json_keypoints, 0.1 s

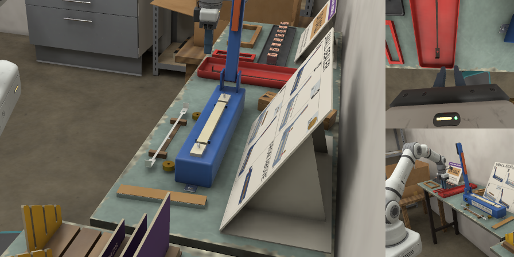R 698 211 91, 0 0 -100, -22 -97 0, 20. Base. Camera 506 -1198 592, 10 88 -47, 100 -9 4
{"arm": {"points": [697.7, 211.0, 211.0, 702.0, 230.7, 91.1, 693.2, 192.0, 90.9]}, "base": [0.0, 0.0, 0.000]}

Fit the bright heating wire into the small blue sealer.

{"arm": {"points": [664.9, 150.8, 221.6, 663.9, 171.2, 101.7, 663.6, 131.5, 101.5]}}
